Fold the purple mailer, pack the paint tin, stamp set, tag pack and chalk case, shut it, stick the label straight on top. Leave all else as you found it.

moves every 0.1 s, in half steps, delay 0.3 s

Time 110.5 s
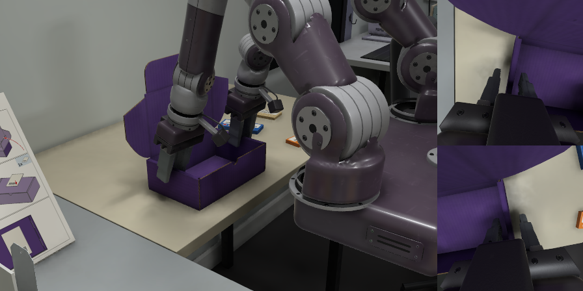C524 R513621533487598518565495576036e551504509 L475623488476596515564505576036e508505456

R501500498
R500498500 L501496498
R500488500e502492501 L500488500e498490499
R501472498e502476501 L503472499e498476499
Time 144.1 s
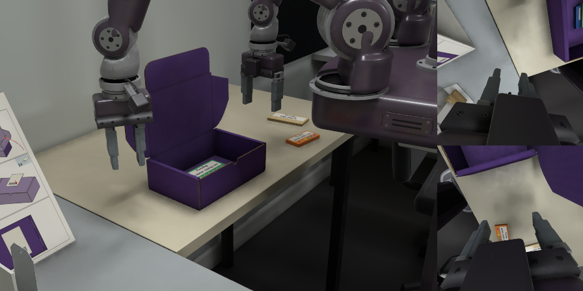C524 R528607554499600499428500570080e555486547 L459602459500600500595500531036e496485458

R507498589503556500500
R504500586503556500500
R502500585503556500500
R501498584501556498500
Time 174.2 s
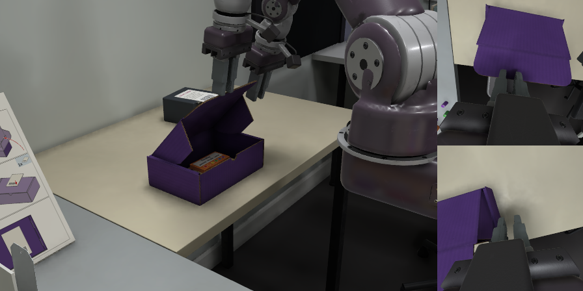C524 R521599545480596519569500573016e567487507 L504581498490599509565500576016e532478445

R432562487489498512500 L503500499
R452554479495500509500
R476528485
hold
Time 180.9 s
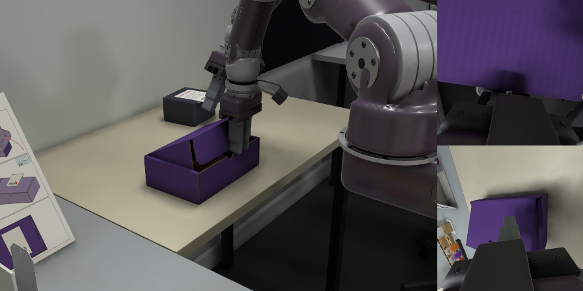C524 R494604537457585470548550572000e559510519 L512619511497600503560500580016e529508467

R510518494
R507516495
hold
hold
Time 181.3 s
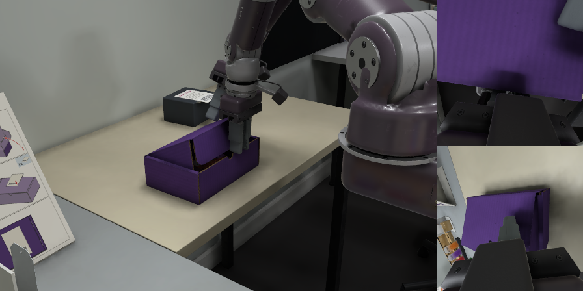C524 R496608535456584469547552572000e559512520 L512619511497600503560500580016e529508467

hold
L501498498
L505486498
L516474491
L525462482
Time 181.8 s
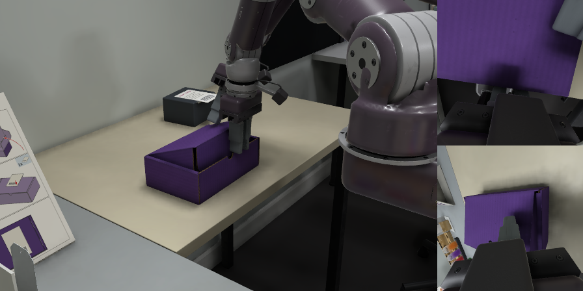C524 R497610534456584468547552571000e559513520 L513619510497600503560500580016e529508467

L521438482
L511416488
L502416492
L491430495
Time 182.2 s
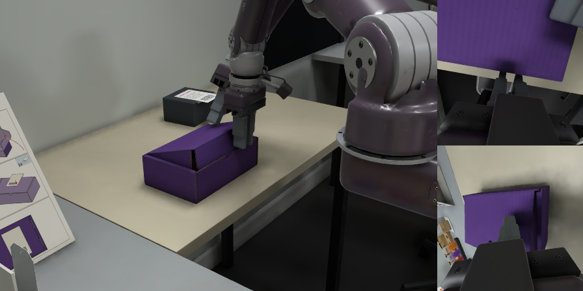C524 R497610535456584468547552571000e559513520 L515614509497600503560500580016e531503465

L463462501
L435492506
L424506507
L426510508
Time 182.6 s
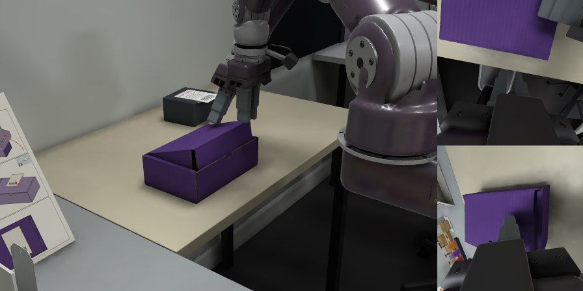C524 R497610534456584468547552571000e559513520 L516598508497600503560499580016e534491459

L445518505
R501494498502500501500 L467528503
R494478511508502506500 L485538499
R490464527515504510500 L497548496
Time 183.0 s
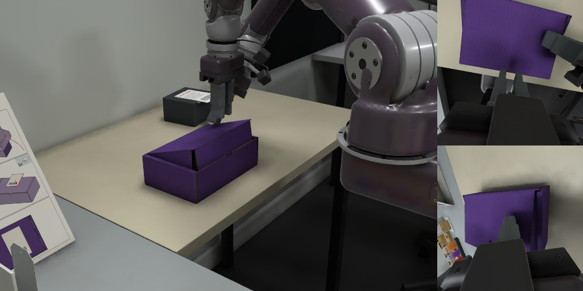C524 R497610535456584468547552571000e559513520 L501598510498600502560499580016e525496459

R495468543522506509500 L506552494
R503480554527508505500 L511550492
R508486558529508504500 L511544492
R508490557531508501500 L507540495
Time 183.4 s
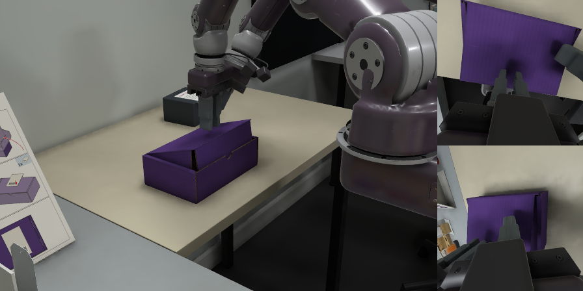C524 R495606537452584474546549574000e560509519 L496606510498600502560500580016e522503462

R506494535532506490500 L505530496
R504498514536506479500 L502520496
R501498503538508475510 L499514497
R501496512531518489509
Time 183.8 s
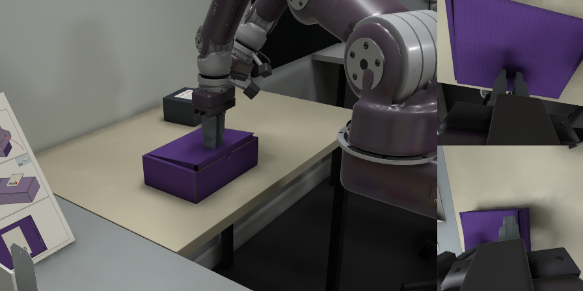C524 R497603550449586494549535580000e562505519 L498616509497600502560500580016e521509464

R501498523522530505516
R503502524513530514500 L501498498
R504502522507526517500 L501490498
R504500518501522519500 L501482498
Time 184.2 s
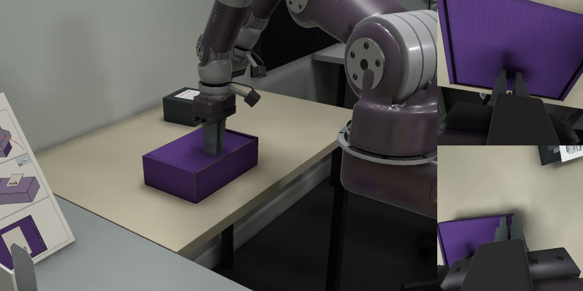C524 R497603553461590519559508581008e559501512 L498619509497600503560499580016e521511465

R503498515499520520500 L501480498
R504498518499522522508 L499480497503500499494
R506502528499530531500 L480480494519500494500
R508502540497540544507 L456478493540502489491
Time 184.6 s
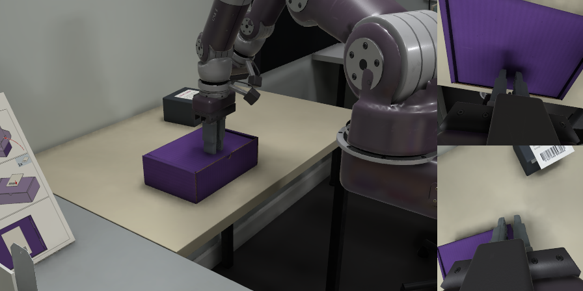C524 R497603559455583534574513566016e559502512 L498617509497600502560500580016e521509464

R508502545493542551500 L443476488550502488500
R506502544492540554500 L440474486551500489495
R508502545488534557500 L440472486551500489500
R509500548486530560506 L440472489551500489500
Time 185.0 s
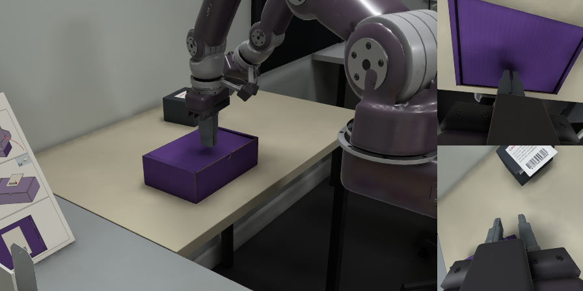C524 R499604566444570544581535547031e560506516 L492613509503598521560481578004e514503456

R510502549484526564500 L458478494538500493500
R512504550485522567500
R516504551485518567500
R517502554485514567495
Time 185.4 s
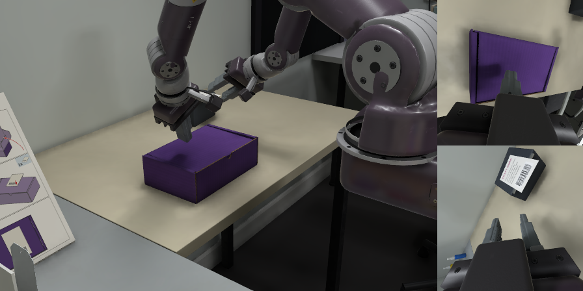C524 R500604575432551553570567525037e561513522 L481608506510585551557453567000e504503447

R516504556484510569500
R516504556488508566500e516566517 Le493498505
R513502536492506545500
R509502514
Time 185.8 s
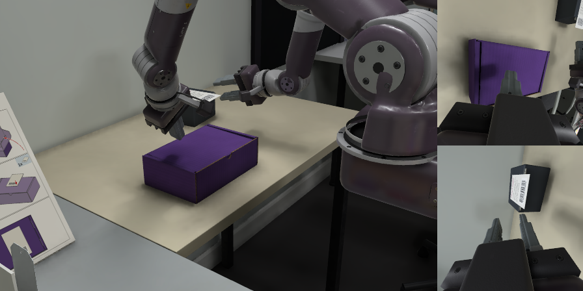C524 R502605586422522558532594507032e565529530 L479607506510581557557448564000e502503445

R504496502502502505500
hold
hold
hold
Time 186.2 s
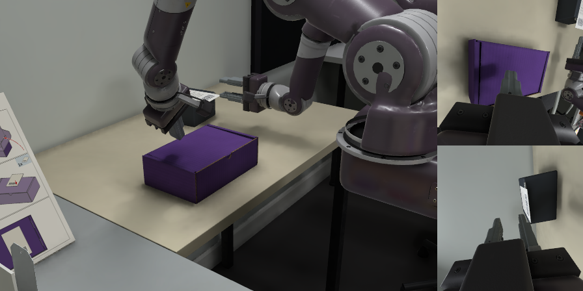C524 R504606594420501560500600499032e568544534 L479607506510581557557448564000e502503446

hold
L500498496
hold
hold
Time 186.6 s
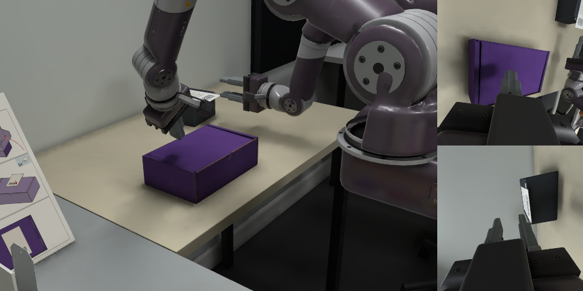C524 R504606594421500561500600500032e568544534 L479607506510581557557448564000e502503446

hold
R500526500
R496552503
R487550511
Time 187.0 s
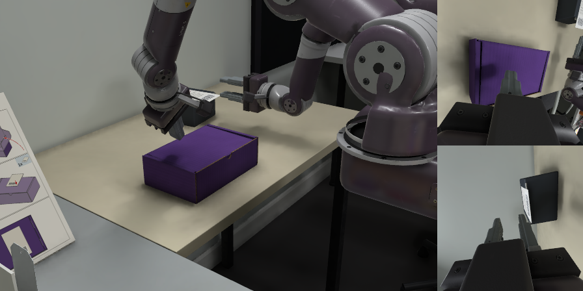C524 R504606594421500561500600500032e568544534 L479607506510581557557448564000e502503445

R476530519
R471512521
R469502520
R480498512500502500500
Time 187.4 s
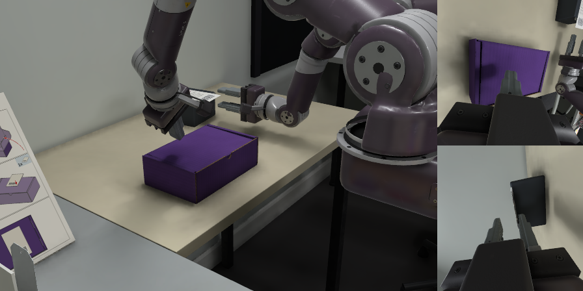C524 R502615597421500561500600500032e569554533 L479607506510581557557448564000e502503445

hold
hold
hold
R501498498500500500468
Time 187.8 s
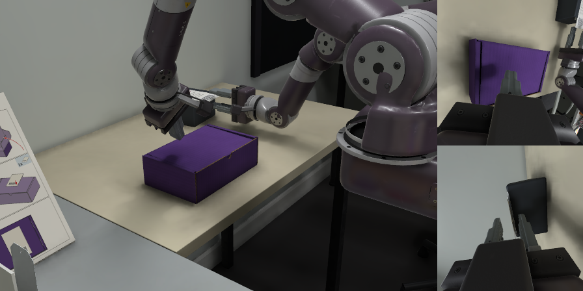C524 R497616600421500561500600500032e569562531 L479607506510581557557448564000e502503446

hold
hold
hold
R504494497
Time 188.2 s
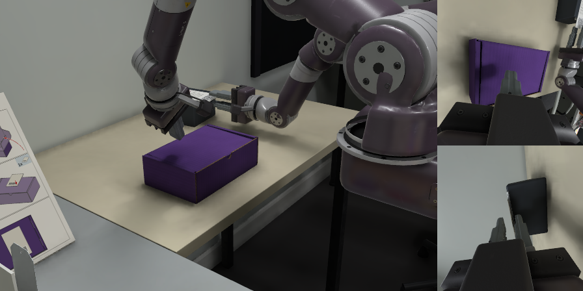C524 R497616600421500561500600500000e569562531 L479607506510581557557448564000e502503445

R517492489
R531486480
R528454481 L504498497
R519428485
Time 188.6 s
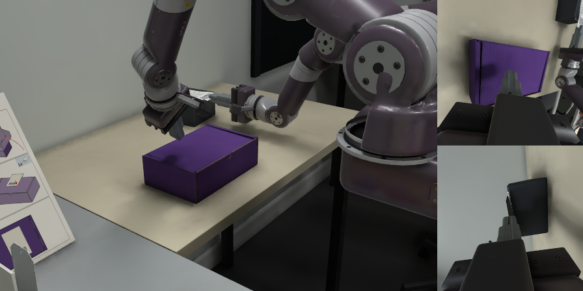C524 R497616600421500561500600500000e569562531 L478607506510581557557448564000e502503445

R512422482
R510436469
R512460431502502501500
R513482394502506501500
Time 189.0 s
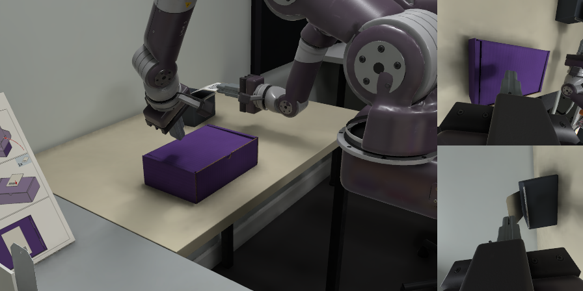C524 R503606597421500562500600500000e568547534 L479607506510581557557448564000e502503446

R515494374502506501500
R514498372502506501500
R515500370501506503500
R516500372503506504500
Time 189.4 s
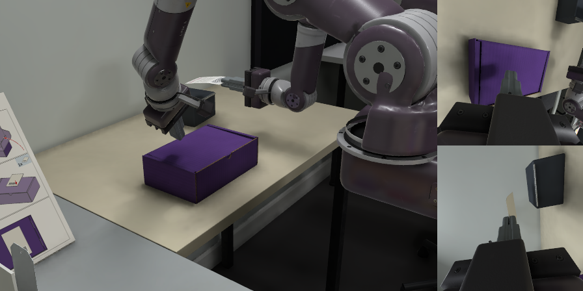C524 R505599580423500564500600500000e563533530 L479607506510581557557448564000e502503446

R517502371504508502500
R515502370504508502500
R508504370504506502500
R495510373502506501500
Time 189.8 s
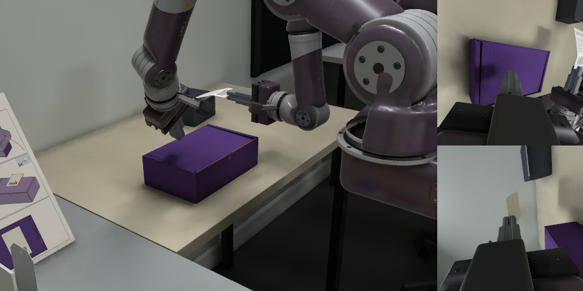C524 R509600549426499568499600500000e548532511 L479607506510581557557448564000e502503446

R470524382
R452534398
R465524438
R489508478
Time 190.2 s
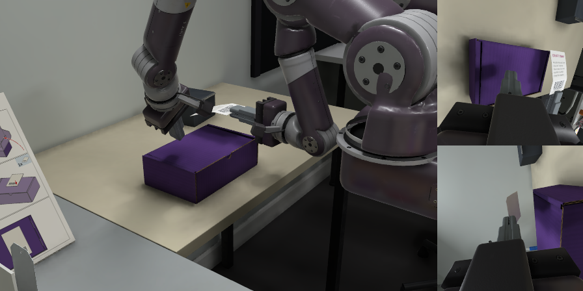C524 R507603523429499570499600501000e537536483 L479607506510581557557448564000e502503446

R502500496500500500500
hold
hold
hold
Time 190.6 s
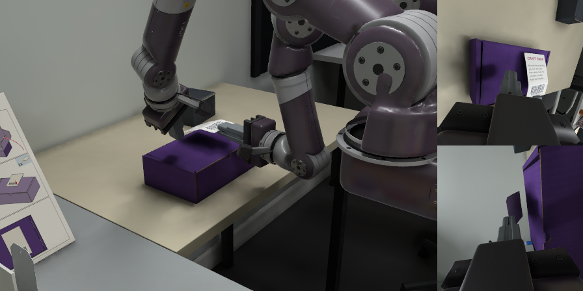C524 R502606515429498571499600501000e536539473 L479607506510581557557448564000e502503446

hold
R502498501
R503498504
hold
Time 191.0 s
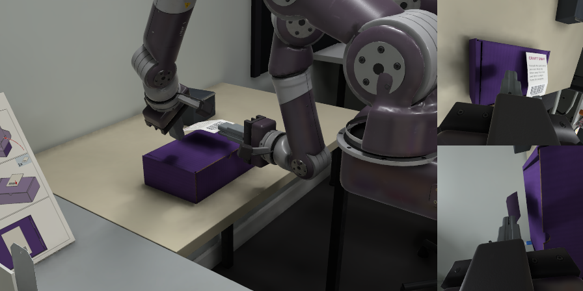C524 R502606515429498571499600501000e536539473 L479607506510581557557448564000e502503446

hold
hold
R506502489497500496500 L510502532500502500500
R508508484491502491500 L520506565
R506518489486502484500 L525510577498504499500
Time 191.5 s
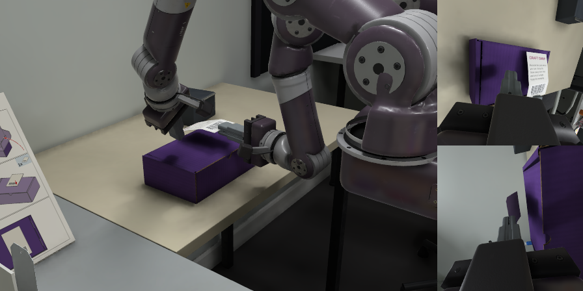C524 R502606515429498571499600501000e536539473 L479607506510581557557448564000e502503446

R505528496483500477500 L524512574498504499500
R503532499488500484500 L524526561497502496500
R503530499 L524534544498502495500
R501518498 L518538525
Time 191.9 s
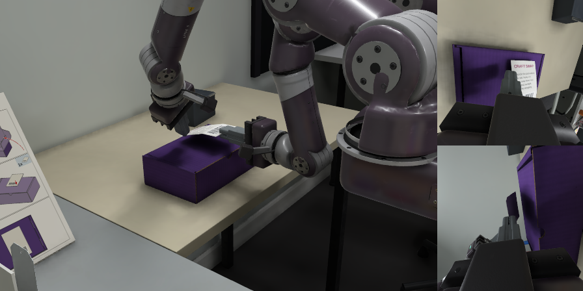C524 R503608513430507571506600495000e536536471 L482609517512582556558448563000e504508452

R501504498500500500512 L509532509
R503496499 L504518500500500500500
R503494499
hold
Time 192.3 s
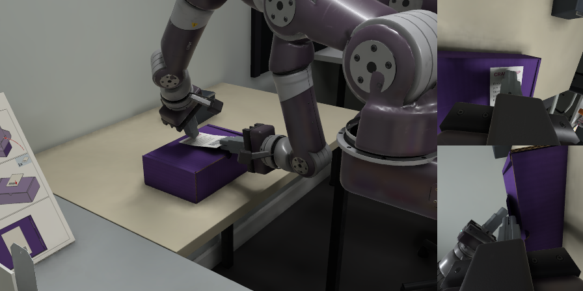C524 R503614513431516570512599490000e536537471 L486616527516582555557447563000e506517458

R503498499
R515498490
R528496481
R536496483
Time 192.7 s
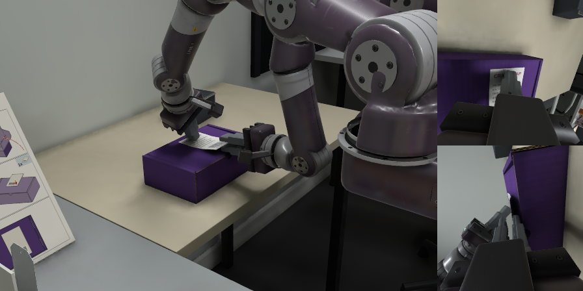C524 R503614513431516570512599490012e536537471 L486617527516582555557447563000e506519458

R540496494 L503508499
R545494522500500500500 L505500498
R550490551 L510490494
R554486565e503504592 L532490478
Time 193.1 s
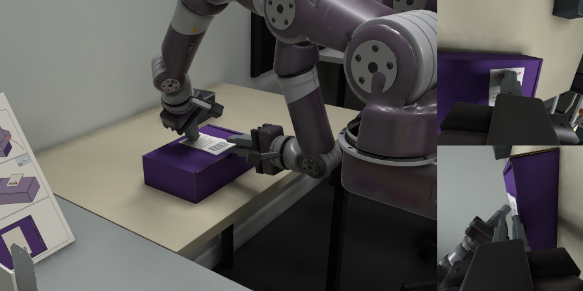C524 R508613510431516570512599490012e537537468 L486617527516582555557447562000e506519458

R555484568500500500506e506500605 L551494464
R550482567496500495500 L539506469
R546478572491500491506 L516516486
R541476576490500488500 L505504496
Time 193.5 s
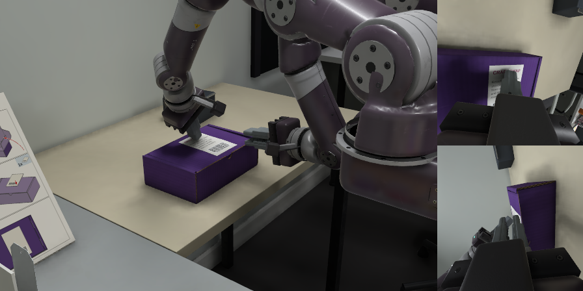C524 R518612518431516570513599490012e537538479 L489616525516582555557447563000e507515458

R539476575490500488506 L507490495
R540476573490500488500 L532488478
R540476569490498488500 L553492460
R529484540495498493500 L540508467
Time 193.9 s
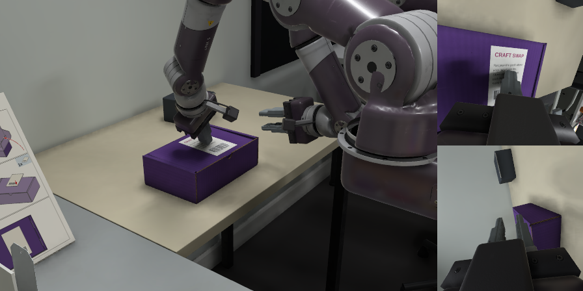C524 R528607534432524569519597485024e545530504 L494617521516582555557447563000e508513457

R511492513 L516518486
L502516496
L497504496
L497478494501498503500
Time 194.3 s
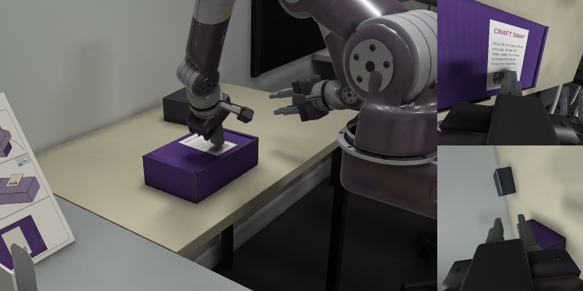C524 R536603548434533567526594479030e559519522 L501616516515582555557448563000e511508457

L491454484504498505510
L475448457504500505509
L457460427503500504505
L447470413503498504500
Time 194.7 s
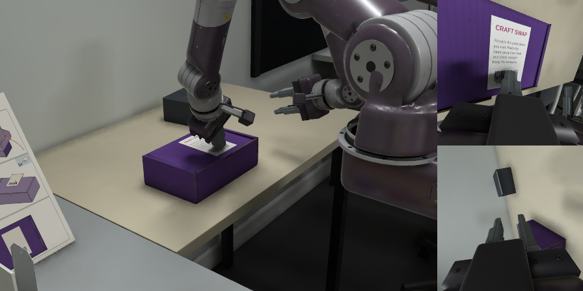C524 R536603548434534567527594479030e559519522 L501616515515582555557448563000e511507456

R499498497 L443474411503498504513
L445474412503498504500
L447476413503500504507
L447476413503500504500
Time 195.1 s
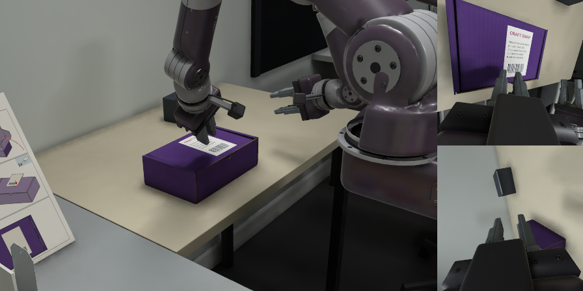C524 R536603548434534567527594479030e559519522 L493607502512581558558448562015e507498446

L450476419503498504500
L469484447
L491494479
hold
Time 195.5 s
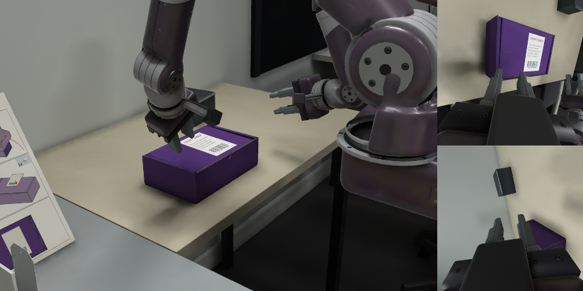C524 R536603548434534567527594479030e559518522 L481602484509580560559447561030e501493432

hold
hold
hold
R501498498
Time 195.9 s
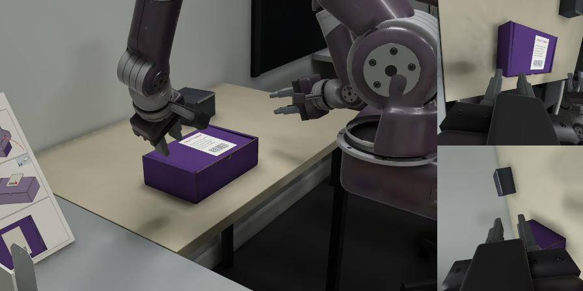C524 R536603548434534567527594479030e559518522 L477600477508579561559447561030e499492427

L501498498
hold
hold
hold
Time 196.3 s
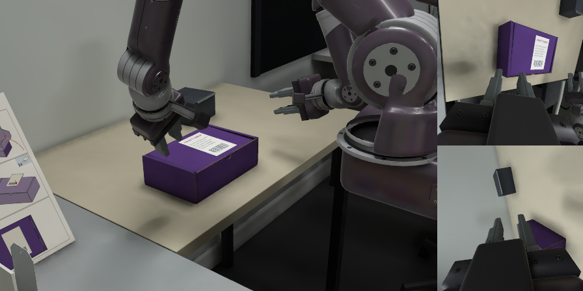C524 R535603548434534567527594479030e559518522 L477600477508579560559448561030e499492427

hold
hold
hold
hold
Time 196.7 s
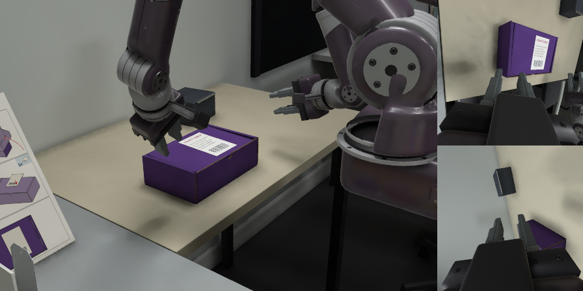C524 R535603548434534567527594479030e559518522 L477600477508579560559448561030e499492427

hold
hold
hold
hold
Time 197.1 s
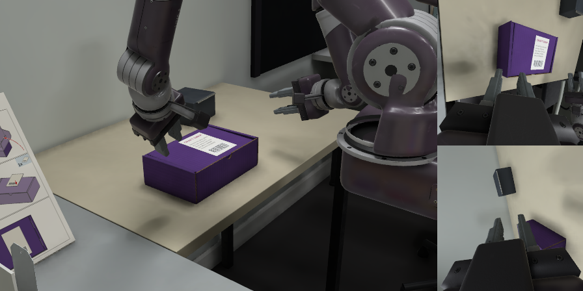C524 R535603548434534567527594479030e559518522 L477600477508579560559448561030e499492427

done
